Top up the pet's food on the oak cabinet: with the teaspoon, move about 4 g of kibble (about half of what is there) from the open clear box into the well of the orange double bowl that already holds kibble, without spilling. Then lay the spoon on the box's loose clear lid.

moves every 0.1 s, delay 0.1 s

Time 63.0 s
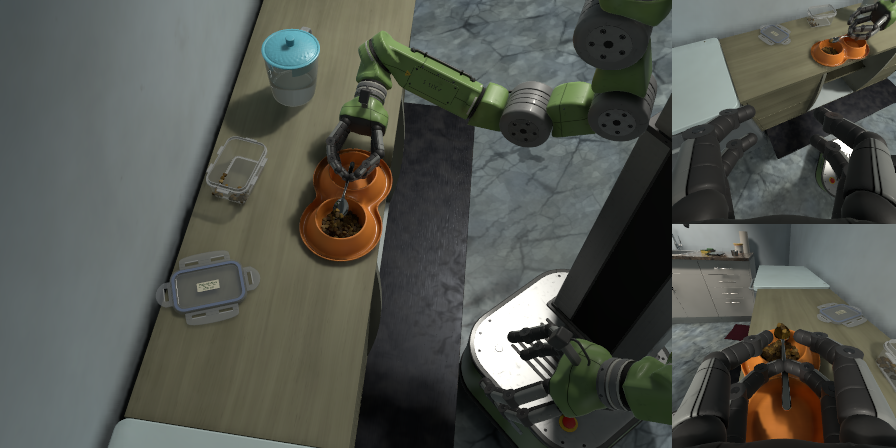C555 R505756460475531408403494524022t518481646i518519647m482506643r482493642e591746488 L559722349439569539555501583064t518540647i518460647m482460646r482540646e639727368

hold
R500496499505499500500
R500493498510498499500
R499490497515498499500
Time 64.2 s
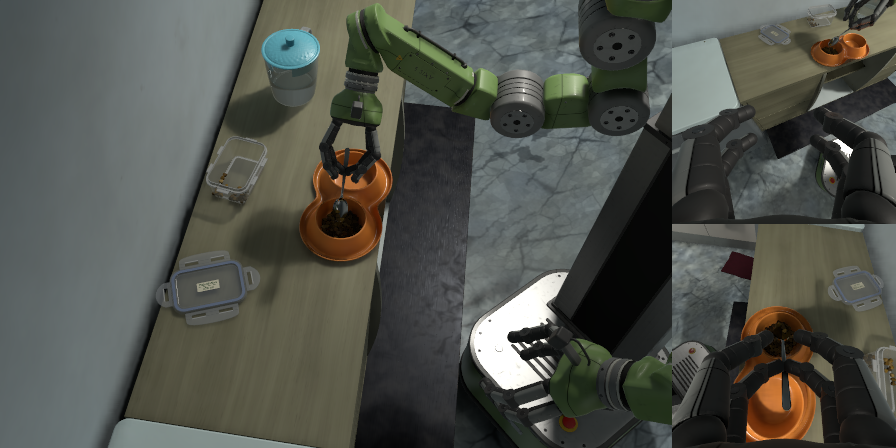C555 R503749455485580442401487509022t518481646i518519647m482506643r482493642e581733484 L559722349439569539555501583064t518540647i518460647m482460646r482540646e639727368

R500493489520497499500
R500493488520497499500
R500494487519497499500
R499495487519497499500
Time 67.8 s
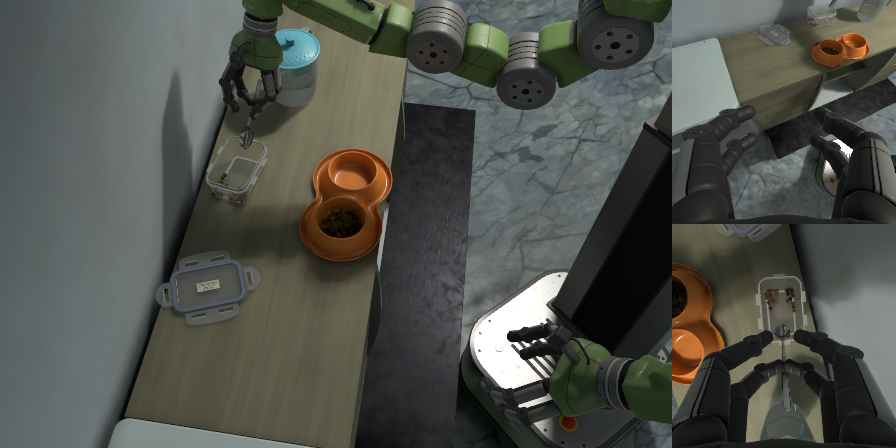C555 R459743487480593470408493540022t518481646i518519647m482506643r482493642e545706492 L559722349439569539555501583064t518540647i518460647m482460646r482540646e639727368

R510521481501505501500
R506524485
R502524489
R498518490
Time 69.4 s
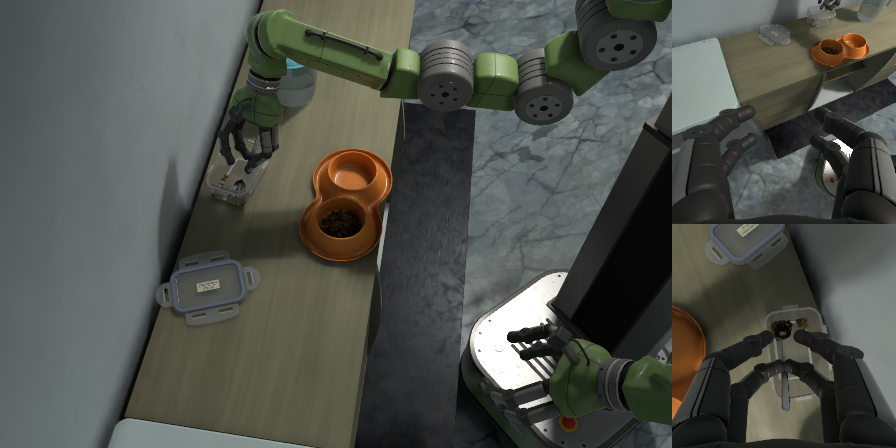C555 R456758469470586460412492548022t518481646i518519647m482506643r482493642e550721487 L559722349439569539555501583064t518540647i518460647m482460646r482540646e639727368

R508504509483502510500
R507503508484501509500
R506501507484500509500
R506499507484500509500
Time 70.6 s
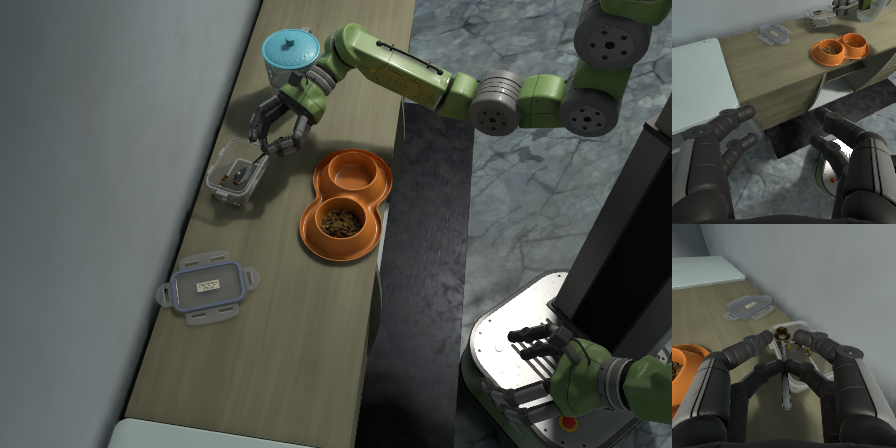C555 R467755475435533431425493566022t518481646i518519647m482506643r482493642e579744492 L559722349439569539555501583064t518540647i518460647m482460646r482540646e639727368

R529495491497492502500
R531496488499488501500
R532498488500487500500
R533499488500487500500
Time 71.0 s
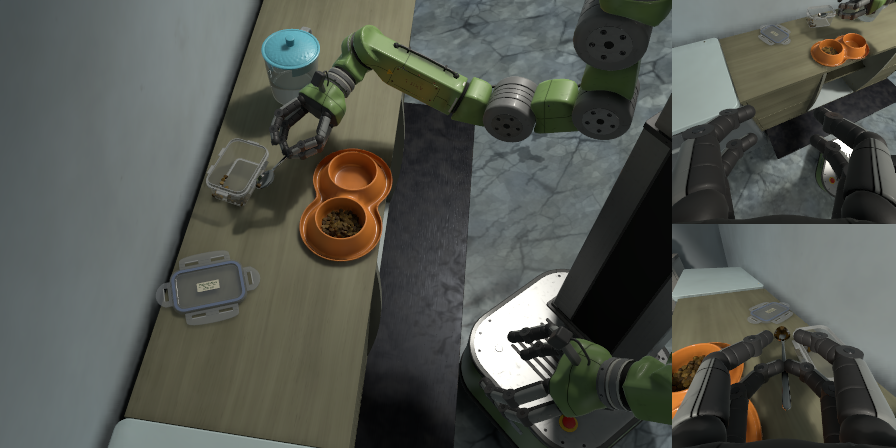C555 R479753471444530423418493557022t518481646i518519647m482506643r482493642e585746491 L559722349439569539555501583064t518540647i518460647m482460646r482540646e639727368

R533500488500486500500
R532501487500486500500
R532502487500486500500
R532504487500487500500
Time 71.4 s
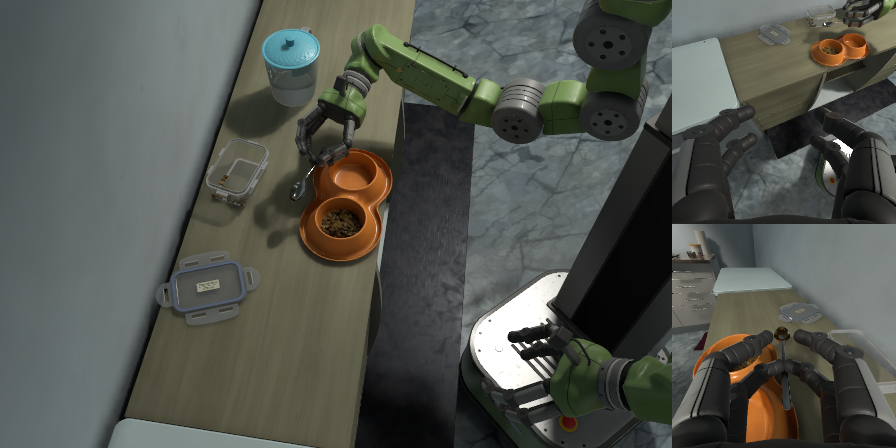C555 R492754466459530414409493541022t518481646i518519647m482506643r482493642e588746490 L559722349439569539555501583064t518540647i518460647m482460646r482540646e639727368

R531505488500487500500
R527505489500488499500
R522505491500490499500
R514503495
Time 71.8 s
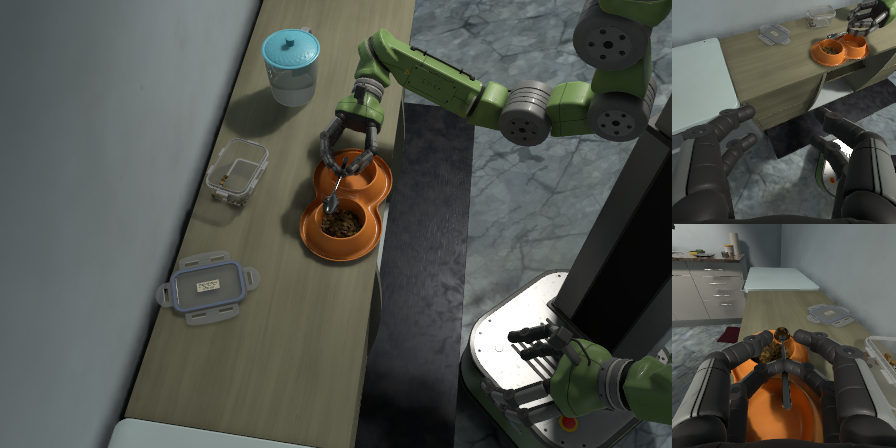C555 R503756461472530409404493527022t518481646i518519647m482506643r482493642e591746489 L559722349439569539555501583064t518540647i518460647m482460646r482540646e639727368

R507502498500497500500
hold
hold
R501499500
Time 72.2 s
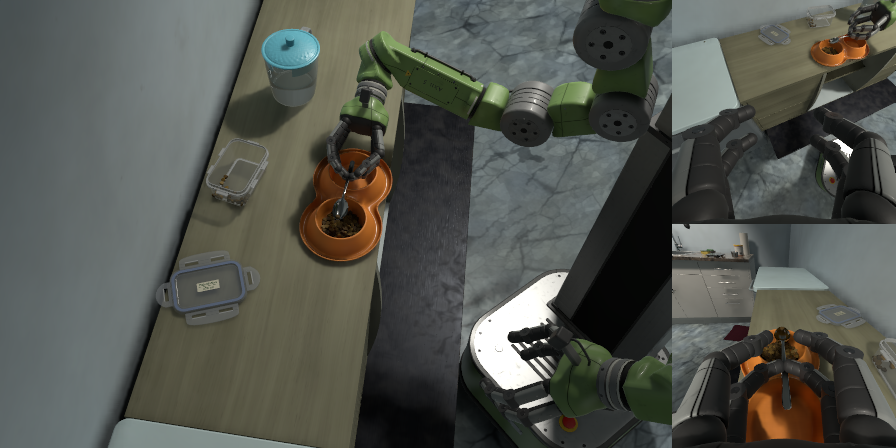C555 R505756460475530408403493524022t518481646i518519647m482506643r482493642e591746488 L559722349439569539555501583064t518540647i518460647m482460646r482540646e639727368

hold
hold
R502496499505501498500
R502493497510502496500
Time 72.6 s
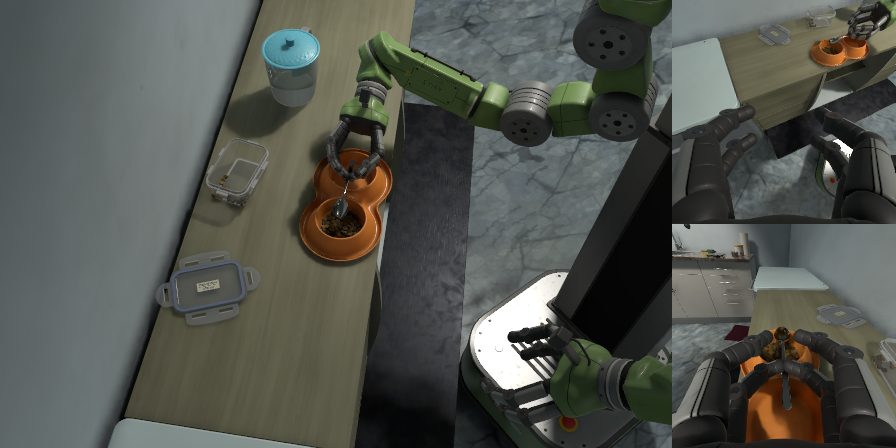C555 R505756460475532409403493524022t518481646i518519647m482506643r482493642e592745488 L559722349439569539555501583064t518540647i518460647m482460646r482540646e639727368

R501490495514503495500
R501490495516503494500
R501489494517503493500
R501489493517503493500
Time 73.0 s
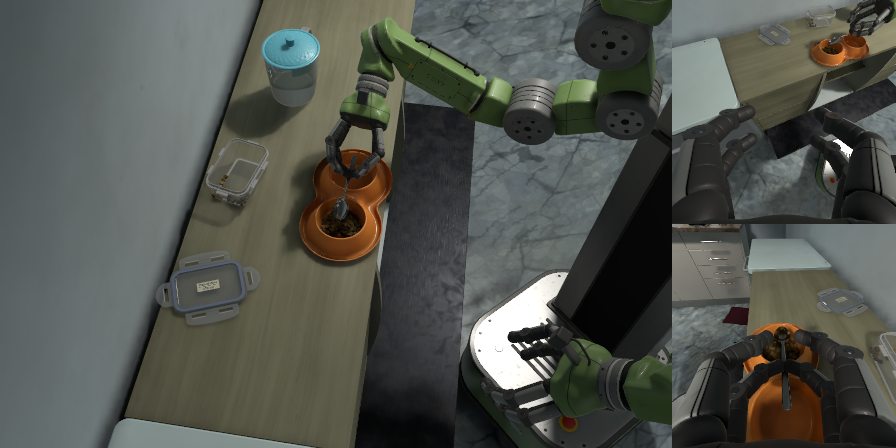C555 R505753458475553419404496527022t518481646i518519647m482506643r482493642e591742487 L559722349439569539555501583064t518540647i518460647m482460646r482540646e639727368

R500489492517504493500
R500490492518504493500
R500491491518503493500
R499491491518503493500
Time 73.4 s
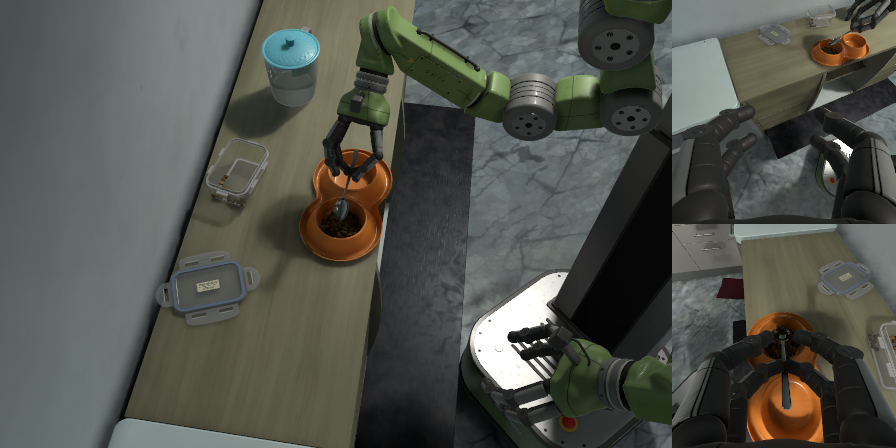C555 R505750455477574436405498531022t518481646i518519647m482506643r482493642e588736484 L559722349439569539555501583064t518540647i518460647m482460646r482540646e639727368

R498492490517504493500
R498492489518504493500
R498493488518503493500
R498494488518503494500
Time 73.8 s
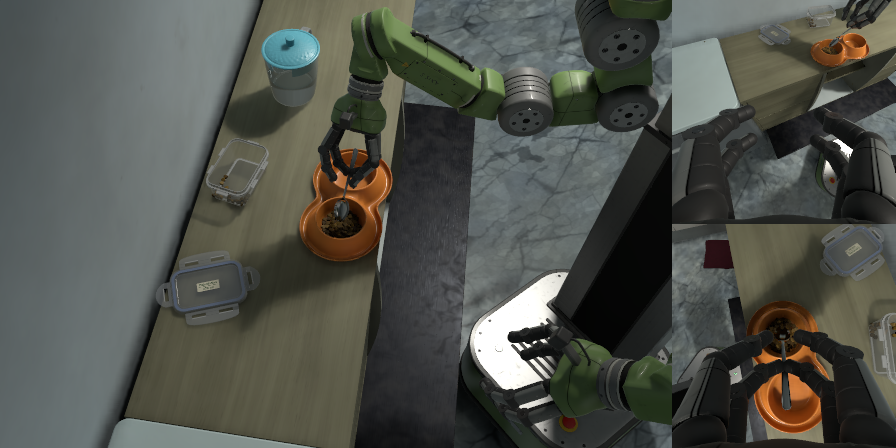C555 R504748452483589458407499536022t518481646i518519647m482506643r482493642e582728480 L559722349439569539555501583064t518540647i518460647m482460646r482540646e639727368

R498495488517504494500
R497495488517504493500
R496496487518503493500
R496497487518503494500e480483479
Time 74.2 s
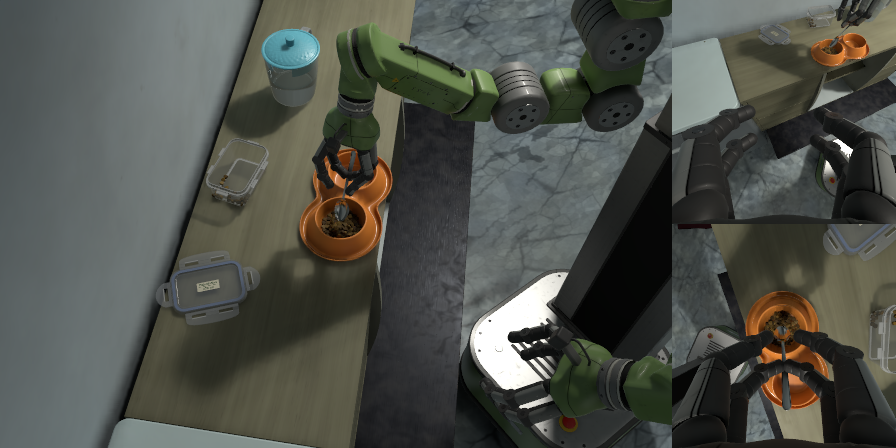C555 R502746447491598483408499540022t518481646i518519647m482506643r482493642e576719473 L559722349439569539555501583064t518540647i518460647m482460646r482540646e639727368

R497498488517504494500
R497496489515504494500
R498492491512502495500
R497488495508502498500
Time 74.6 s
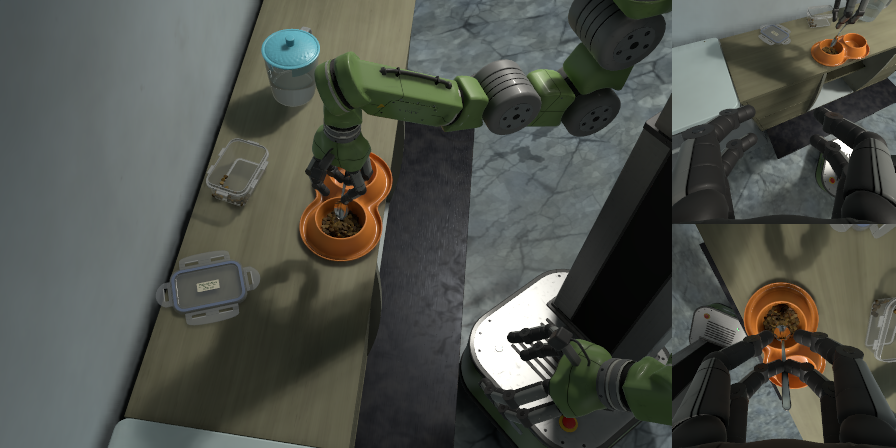C555 R501745443499600505410497544022t518481646i518519647m482506643r482493642e569710465 L559722349439569539555501583064t518540647i518460647m482460646r482540646e639727368

R494485505503503501500
R488485515498504503500
R480489527493506505500
R472494535491508507500
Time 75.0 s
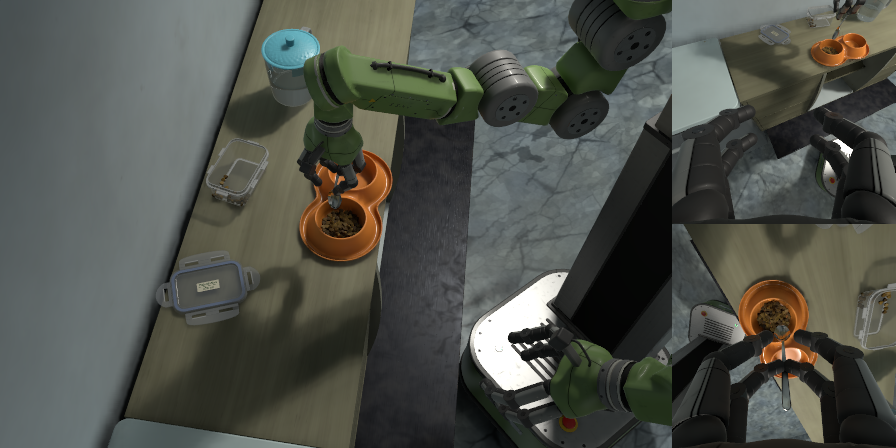C555 R495740448497600504413495549022t518481646i518519647m482506643r482493642e566706467 L559722348439569539555501583064t518540647i518460647m482460646r482540646e639727368

R467498541490510509500
R465499542489511510500
R466500542489511510500e487510525
R466500542489510510500
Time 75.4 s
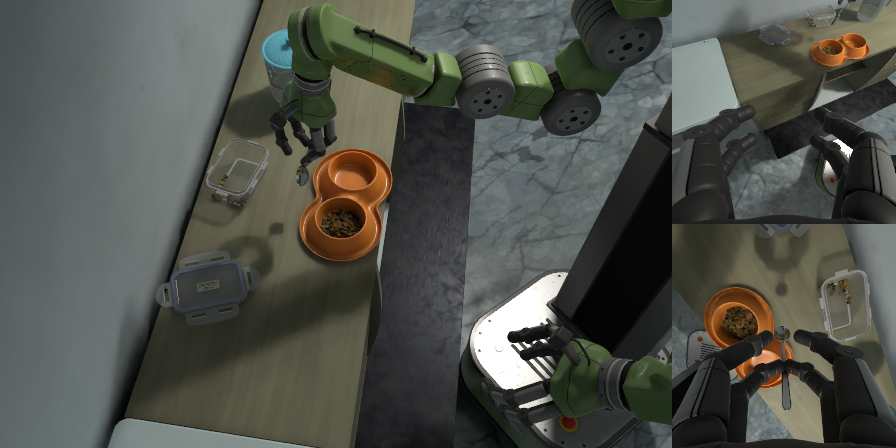C555 R480739464484598490422494562022t518481646i518519647m482506643r482493642e560711476 L559722349439569539555501583064t518540647i518460647m482460646r482540646e639727368

R467501541489510510500
R468501540490510510500
R472500534491509508500
R479500526493507507500
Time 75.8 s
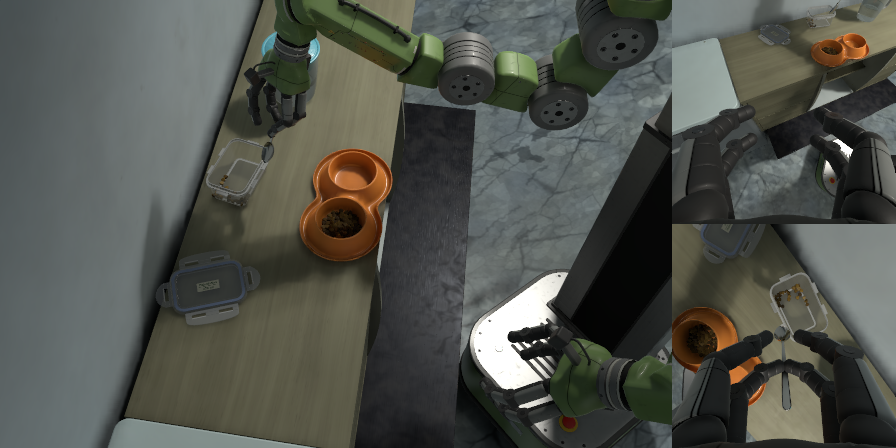C555 R466740480471594479432495573022t518481646i518519647m482506643r482493642e555713486 L559722349439569539555501583064t518540647i518460647m482460646r482540646e639727368

R488500515496504505500
R496500506
R500498500500501501500
hold
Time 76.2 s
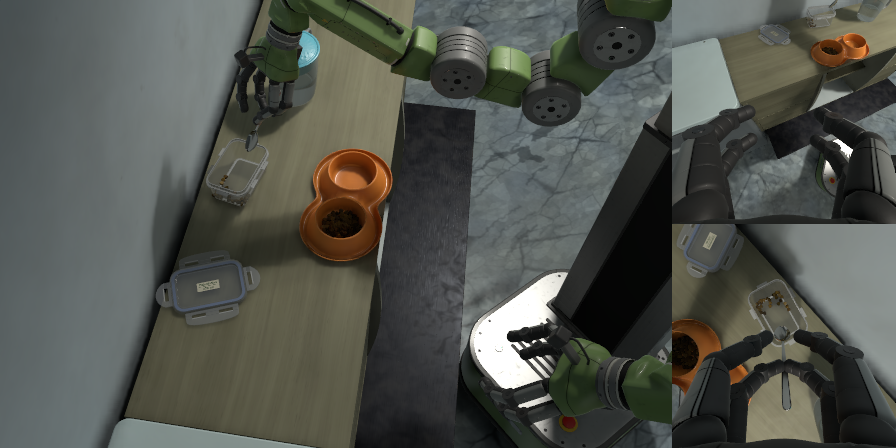C555 R463740484467591477435495576022t518481646i518519647m482506643r482493642e554714488 L559722349439569539555501583064t518540647i518460647m482460646r482540646e639726368

hold
R502499500
R502500499
R500504492499504499500
R499510483498508497500
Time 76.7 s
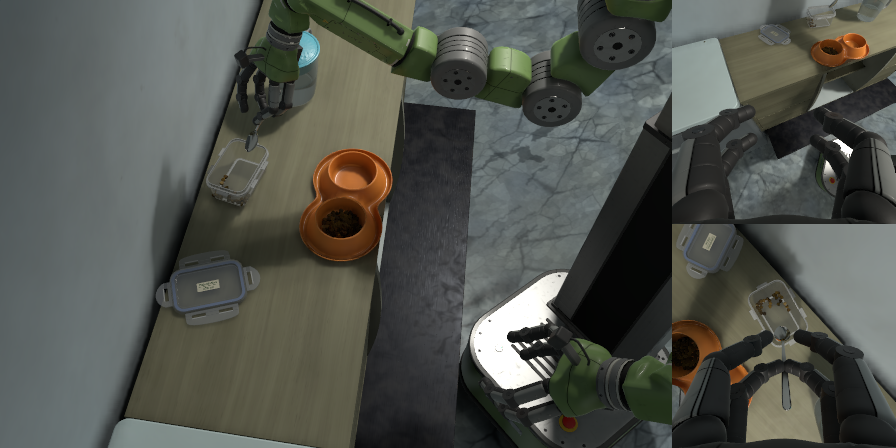C555 R462741483467592477437496577022t518481646i518519647m482506643r482493642e554714488 L559722349439569539555501583064t518540647i518460647m482460646r482540646e639726368

R497516476498511496500
R496520475498511496500
R496522481498509497500
R496523488499506499500
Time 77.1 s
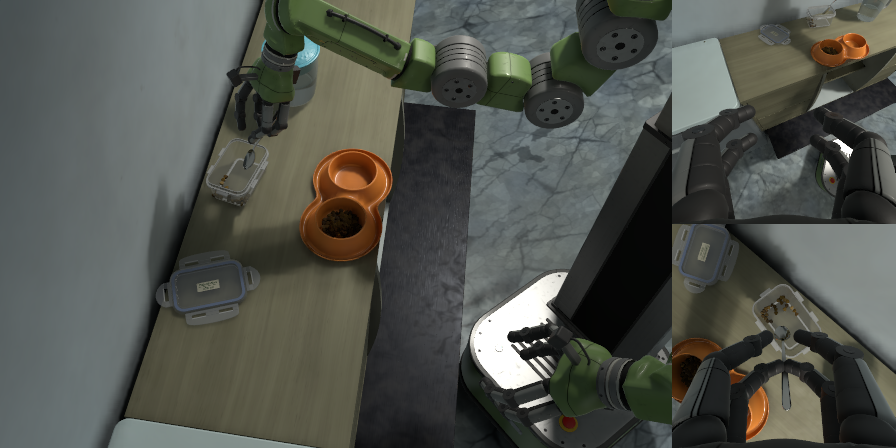C555 R461748474469593479447501585022t518481646i518519647m482506643r482493642e553716483 L559722349439569539555501583064t518540647i518460647m482460646r482540646e639726368

R497520492500505500500
R498515493501506501500
R498508491501510502500
R498503488502514502500
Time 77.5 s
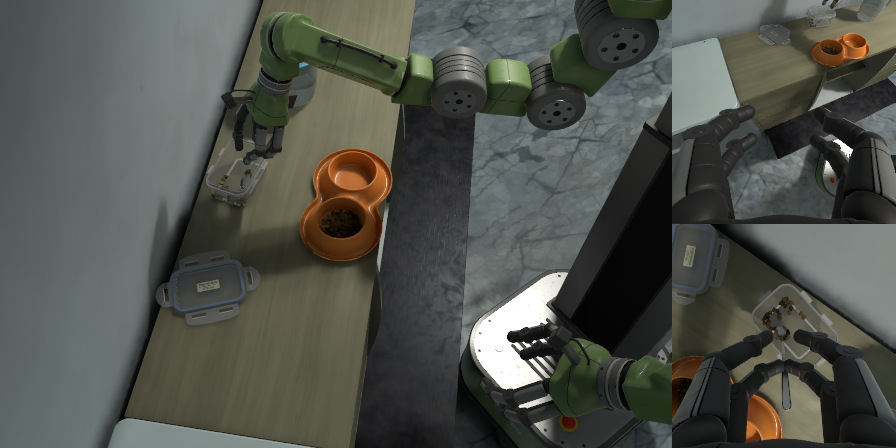C555 R459756471467593482455501589022t518481646i518519647m482506643r482493642e554720481 L559722349439569539555501583064t518540647i518460647m482460646r482540646e639726368

R498500487503516502500
R497499487503516502500
R497499488502516502500
R496499489502516502500
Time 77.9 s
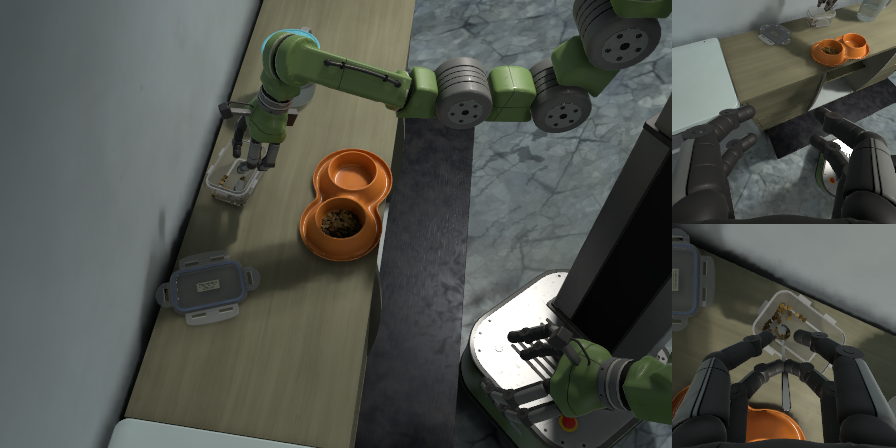C555 R457756465462592495479497598022t518481646i518519647m482506643r482493642e555721475 L559722349439569539555501583064t518540647i518460647m482460646r482540646e639726368

R493499492502516501500
R491499495501515501500
R489499497500514501500
R490500498500513501500
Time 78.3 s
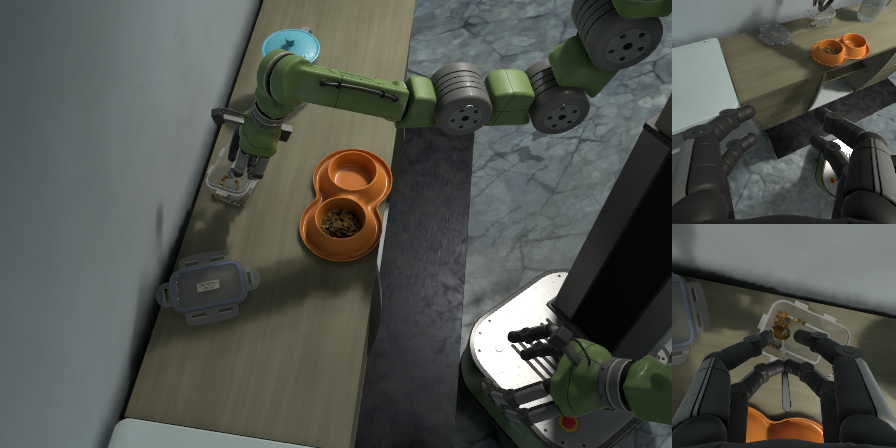C555 R453757463461592504498495600022t518481646i518519647m482506643r482493642e552718471 L559722349439569539555501583064t518540647i518460647m482460646r482540646e639726368

R493499500500509504500
R499501501501504508500
R506503503501498513500
R511505504501494516500
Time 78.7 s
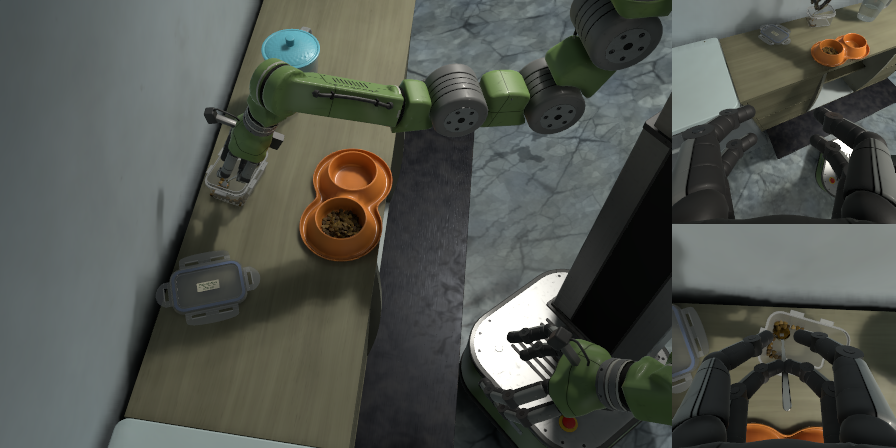C555 R451757463455589509509495599022t518481646i518519647m482506643r482493642e555723471 L559722349439569539555501583064t518540647i518460647m482460646r482540646e639726368

R512505506500491517500
R511504507500489516500
R509503508500488515500
R508502509499488515500
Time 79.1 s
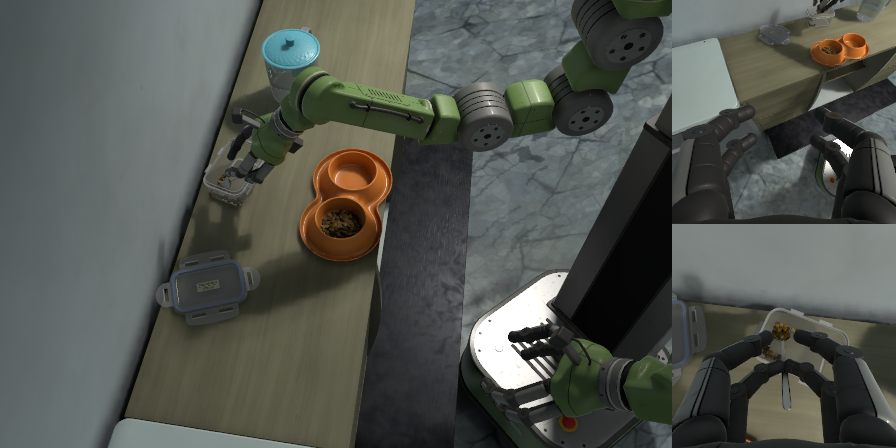C555 R454759466435576501497496600022t518481646i518519647m482506643r482493642e569736475 L559722349439569539555501583064t518540647i518460647m482460646r482540646e639726368

R508500509498489516500
R509499508497491517500
R509498508496492517500
R509497508496491517500
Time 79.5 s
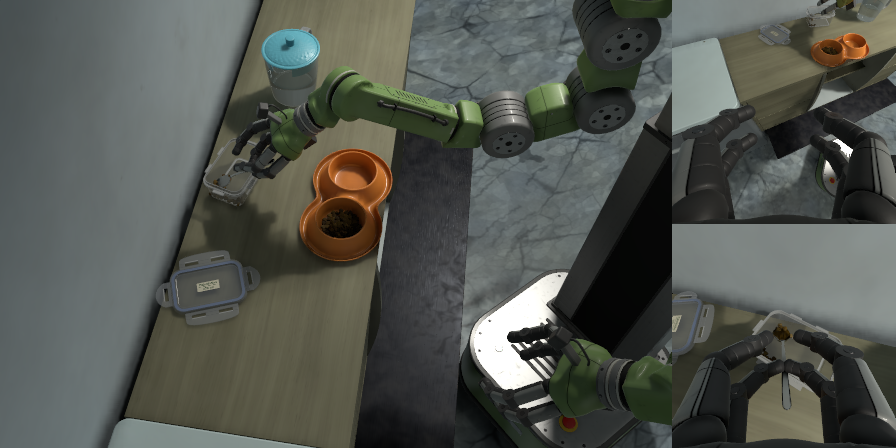C555 R457758468420560489483497599022t518481646i518519647m482506643r482493642e582745479 L559722349439569539555501583064t518540647i518460647m482460646r482540646e639726368

R507496510496489516500
R506496511495487514500
R504496512495486513500
R504496511495485513500
